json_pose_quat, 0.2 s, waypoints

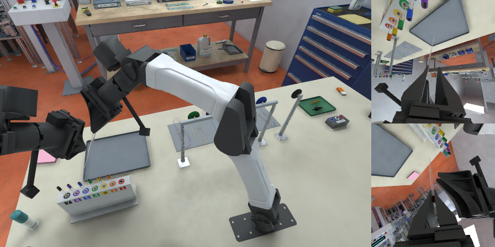R 334 131 246, -4 82 -57, -84 29 47, 6. L 306 182 218, 59 -43 -69, 68 71 14, 22. Camera -82 -20 647, 68 -17 -72, -24 -97 0
{"right": {"position": [0.334, 0.131, 0.246], "rotation": [0.204, -0.430, 0.776, 0.414], "gripper": 0.006}, "left": {"position": [0.306, 0.182, 0.218], "rotation": [0.388, 0.368, 0.841, -0.084], "gripper": 0.022}}

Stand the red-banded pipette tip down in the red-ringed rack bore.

{"right": {"position": [0.327, 0.125, 0.249], "rotation": [0.207, -0.433, 0.786, 0.391], "gripper": 0.005}, "left": {"position": [0.311, 0.208, 0.217], "rotation": [0.386, 0.363, 0.843, -0.094]}}
